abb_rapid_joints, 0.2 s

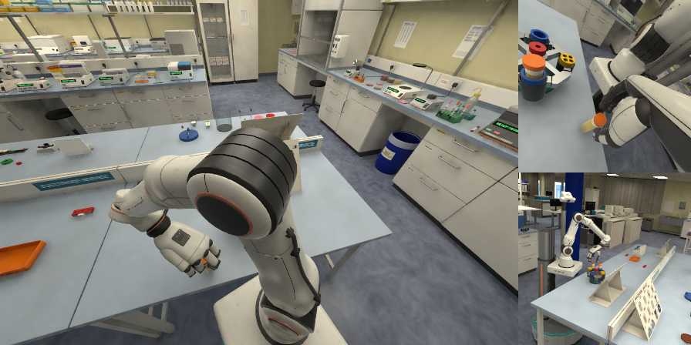R joints -37 10 120 -35 107 145, 319 164 130, -1 -1 -100, -79 -61 1, 50, tips 21 31 177, 33 102 178, 9 102 178, -14 57 94, -30 55 84. Torso joints 537. Base. Camera 12 116 759, 63 -37 -68, -50 -86 0
MoveAbsJ [-36.7,9.6,119.6,-34.7,107.1,145.3], vmax, fine, tool0;
g_MoveTo 49.6;
Set_thumb [20.7,30.9,176.8];
Set_index [33.5,101.9,178.1];
Set_middle [8.7,101.8,177.7];
Set_ring [-14.1,57.2,93.6];
Set_little [-30.2,55.5,84.4];
Set_torso [537.4];
Set_base [0.0,0.0,0.0];

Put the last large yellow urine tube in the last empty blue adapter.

MoveAbsJ [-36.7,10.4,120.1,-33.7,105.0,146.2], vmax, fine, tool0;
Set_thumb [20.8,30.6,176.8];
Set_index [33.4,101.6,178.0];
Set_middle [8.7,101.9,177.6];
Set_ring [-14.3,57.2,92.9];
Set_little [-30.5,55.4,84.7];
Set_base [0.0,0.1,0.0];
